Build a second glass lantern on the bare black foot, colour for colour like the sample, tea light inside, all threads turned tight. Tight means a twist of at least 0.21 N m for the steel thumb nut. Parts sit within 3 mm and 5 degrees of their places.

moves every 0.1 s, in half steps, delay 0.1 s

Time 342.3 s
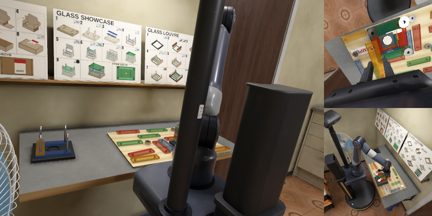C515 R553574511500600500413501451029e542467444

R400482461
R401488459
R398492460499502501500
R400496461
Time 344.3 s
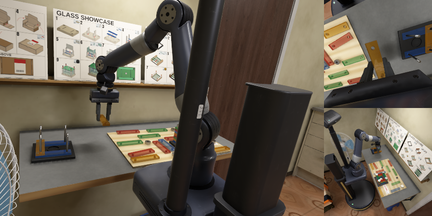C515 R441579467501600500412500453029e502472434

R401518459
R402520461
R410518465
R430514473
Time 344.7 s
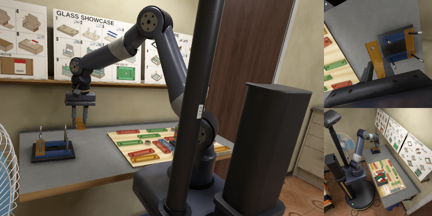C515 R419583459501600500412500453029e487480433

R453508480
R477504489
R494500497
hold
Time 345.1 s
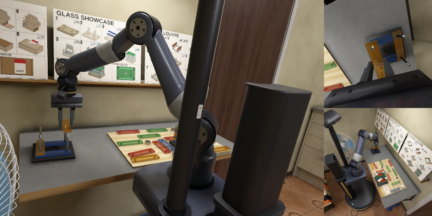C515 R413584456500600500412500453029e482483433

hold
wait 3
R504498501
hold
hold
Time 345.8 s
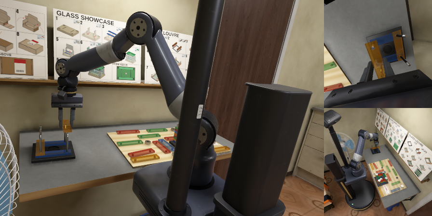C515 R413584457500600500412500453029e482483433

R503498500
hold
R504500498
R503506497
R503510497
R504512498
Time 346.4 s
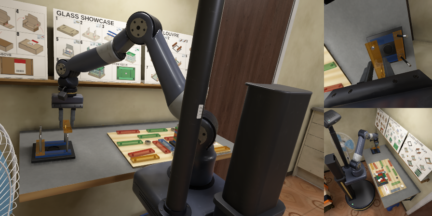C515 R413586456500600500412500453029e482483433

R503518500
R503532500
R503544500
R500550500
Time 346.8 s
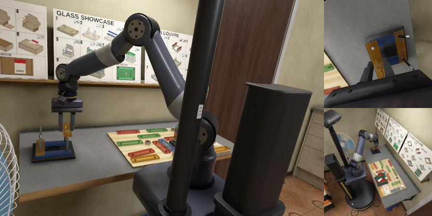C515 R413590456500600500412500453029e480485434

R500554500
R503552500
R503542500
R503526500
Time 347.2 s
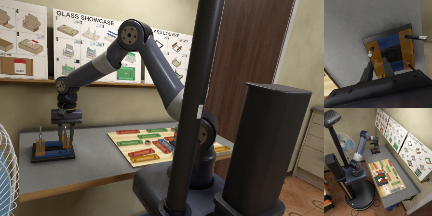C515 R413603456500600500412500453029e475490436

R503512500500502500510
hold
hold
hold
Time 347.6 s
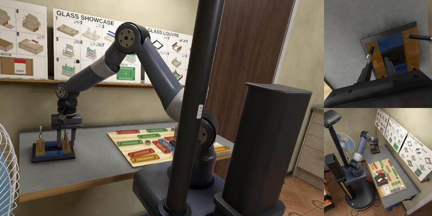C515 R413606456500600500411500454039e474491436

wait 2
R506484503
R513468509
R538468527
R561474546501500501513
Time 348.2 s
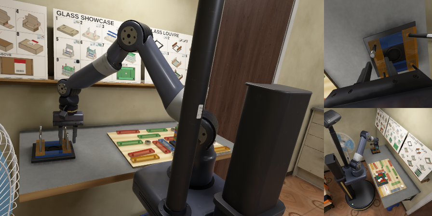C515 R417601459500600500411500454039e478488437

R578480560500502500500
R586482566500504500500
R589484569500504500500
R589486566501504499500
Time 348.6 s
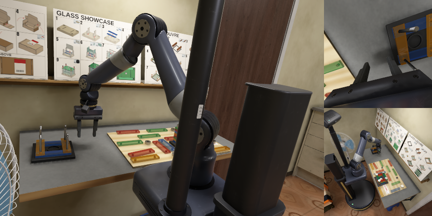C515 R435598473499600500410499456052e489481442

R589490566501504499500
R587490568
R589490569501504499500
R587492565
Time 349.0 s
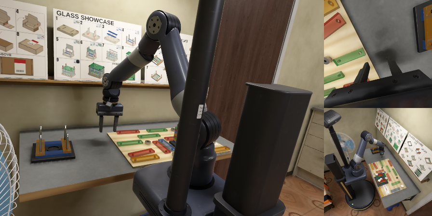C515 R451596486499600500409499458052e497478446

R586492566500504500500
R590494568500504500500
R589494566501504499500
R587494568
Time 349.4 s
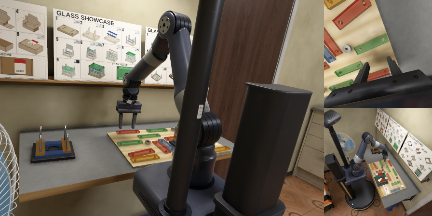C515 R471594500499600500408499461052e507476452

R589494569501504499500
R587496568
R586498566501504499500
R586500566
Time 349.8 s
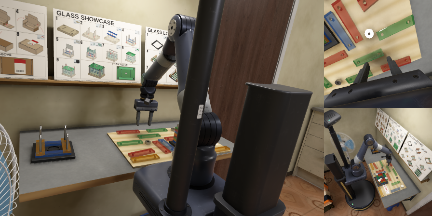C515 R492594517499600500407499463052e517477460

R587500565501502499500
R589500566501504499500
R586500566500504500500
R586502566500504500500
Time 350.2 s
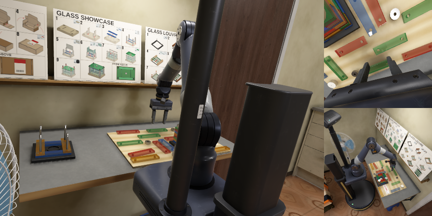C515 R511594532499600500406499465052e525480468

R586504566501504499500
R587506565
R589506566501504499500
R586508566
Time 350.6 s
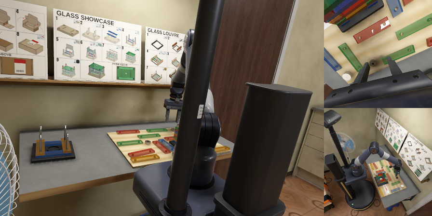C515 R531595546500600500405500468052e534487477

R584510565500504500500
R587512565
R586516564501504499500
R578518560
